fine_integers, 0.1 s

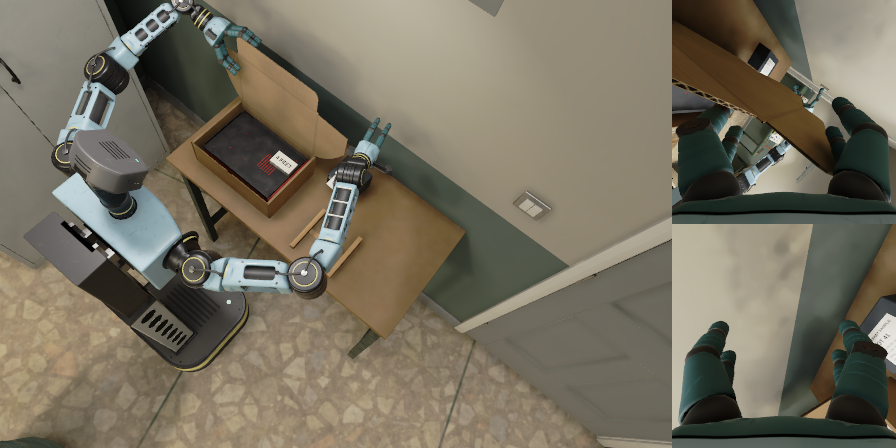R 696 -336 301, 86 18 -47, -46 -10 -88, 112, tips 19 -66 131, 19 66 131, -19 66 131, -19 -66 131. L 632 132 365, 17 -87 -46, 57 -29 77, 99, tips 19 58 131, 19 -57 131, -19 -58 131, -19 58 131. Base. Camera -50 -628 1486, 35 17 -92, 62 -78 10
69597,-33605,30074,-16856,13646,-8218,11170,1857,-6555,13135,1857,6601,13099,-1857,6589,13138,-1857,-6601,13098,63236,13231,36520,19228,7282,-2035,9927,1872,5801,13138,1857,-5746,13120,-1857,-5750,13113,-1857,5827,13114,0,0,0

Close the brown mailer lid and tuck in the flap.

70693,-30797,30097,-16847,13631,-8220,11170,1857,-6561,13132,1857,6614,13124,-1857,6580,13167,-1857,-6615,13123,62599,13320,36315,19257,5229,-1127,9975,1871,5802,13143,1857,-5781,13111,-1857,-5785,13104,-1857,5829,13141,-1,3,2
